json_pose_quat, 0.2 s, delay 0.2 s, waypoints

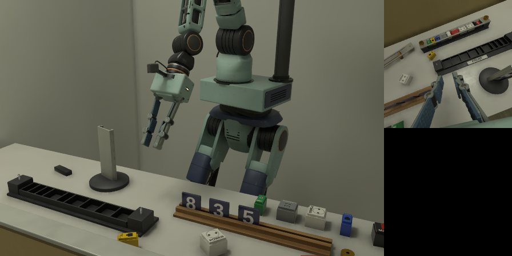R 533 89 182, 58 7 -81, 13 -99 0, 28. Base. Camera 1156 740 515, -73 -61 -32, -64 77 0
{"arm": {"position": [0.533, 0.089, 0.182], "rotation": [0.019, -0.951, -0.061, -0.304], "gripper": 0.028}, "base": [0.000, 0.000, 0.000]}

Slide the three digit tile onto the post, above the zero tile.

{"arm": {"position": [0.528, 0.118, 0.172], "rotation": [0.064, -0.929, -0.210, -0.297]}}
